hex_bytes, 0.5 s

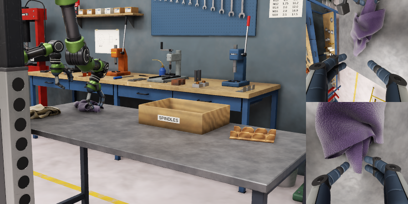R -336 415 2246, 11 99 9, 73 -14 67, 35, tips 0 -27 146, 12 25 147, -12 26 147. L -522 291 2313, 34 81 47, -48 59 -66, 50, tips 0 34 145, 12 -33 147, -12 -33 147. Base. Camera 458, 0 17 99, 100 0 0

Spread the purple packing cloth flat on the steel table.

8057F586485B800835B918008008008008008008008008008008008008008008009B2800800800800800800800800800800800800
